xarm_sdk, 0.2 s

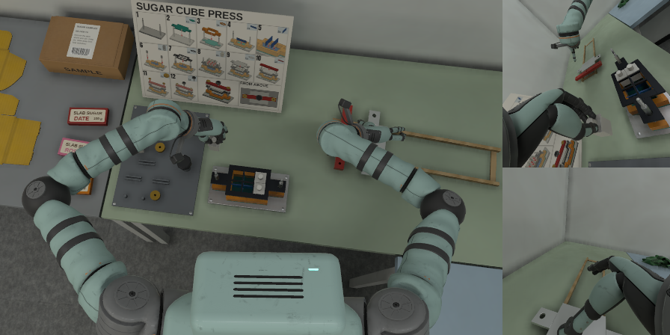R 555 -305 119, 56 -30 -77, -27 -95 17, 81, tips 12 -17 100, 17 93 103, 3 96 102. L 486 136 151, 1 1 -100, -36 93 0, 6, tips 13 -30 105, 20 -48 105, 5 -50 105. Base. Camera 83 21 1234, 29 1 -96, 4 -100 0
right.set_servo_cartesian([555.4, -305.4, 119.3, 167.8, -38.1, -8.6])
right.set_gripper_position(850)
right.move_thumb(12.2, -16.6, 100.0)
right.move_index(17.3, 93.1, 102.5)
right.move_middle(2.9, 95.5, 101.8)
left.set_servo_cartesian([485.7, 135.7, 150.8, 179.8, 0.6, -158.9])
left.set_gripper_position(63)
left.move_thumb(13.2, -30.4, 104.5)
left.move_index(20.5, -47.9, 105.1)
left.move_middle(5.4, -49.9, 105.4)
base.move(0.0, 0.0, 0.0)

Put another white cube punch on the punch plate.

right.set_servo_cartesian([555.6, -305.6, 119.1, 167.8, -38.1, -8.5])
right.move_thumb(12.3, -16.6, 100.0)
right.move_index(17.4, 96.3, 100.8)
right.move_middle(3.0, 95.6, 101.7)
left.set_servo_cartesian([447.9, 94.9, 155.6, 180.1, -0.1, -159.4])
left.set_gripper_position(0)
left.move_thumb(13.9, -41.4, 100.7)
left.move_index(19.2, -42.5, 103.3)
left.move_middle(5.0, -43.5, 102.5)
base.move(0.2, -0.2, 0.0)
